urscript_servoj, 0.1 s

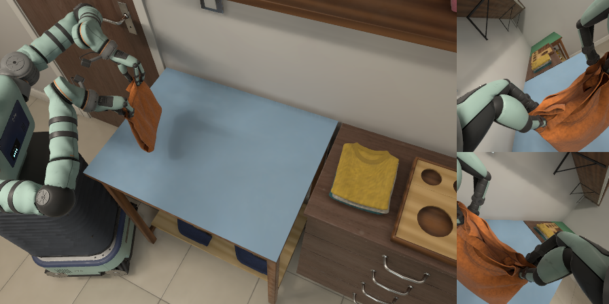R joints 104 40 -52 111 98 -124 133, 524 16 269, 18 20 -96, 98 -5 17, 3, tips 14 26 105, 20 41 105, 4 42 106. L joints 88 71 -41 120 99 -95 95, 536 146 269, 14 -22 -96, -98 11 -17, 3, tips 13 -26 106, 19 -41 105, 4 -42 106. Torso joints 161. Base. Camera 917 -712 1125, -8 55 -83, 100 0 -10
servoj([1.8072, 0.6934, -0.9087, 1.9393, 1.7078, -2.1646, 2.3218]) # right
rq_move(246) # right
set_thumb([0.014, 0.026, 0.105]) # right
set_index([0.020, 0.041, 0.105]) # right
set_middle([0.004, 0.042, 0.106]) # right
servoj([1.5445, 1.2474, -0.7187, 2.0951, 1.7357, -1.6581, 1.6506]) # left
rq_move(246) # left
set_thumb([0.013, -0.026, 0.106]) # left
set_index([0.019, -0.041, 0.105]) # left
set_middle([0.004, -0.042, 0.106]) # left
set_torso([0.161])
set_base([0.000, 0.000, 0.0000])

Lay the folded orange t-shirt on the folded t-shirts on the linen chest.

servoj([1.8039, 0.7153, -0.8917, 1.9718, 1.7363, -2.1551, 2.3008]) # right
rq_move(255) # right
set_thumb([0.015, 0.049, 0.097]) # right
set_index([0.015, 0.027, 0.098]) # right
set_middle([0.004, 0.036, 0.102]) # right
servoj([1.5802, 1.2639, -0.7426, 2.1457, 1.7623, -1.7007, 1.7530]) # left
rq_move(255) # left
set_thumb([0.015, -0.050, 0.097]) # left
set_index([0.016, -0.026, 0.098]) # left
set_middle([0.004, -0.034, 0.101]) # left
set_base([0.000, 0.000, -0.0002])
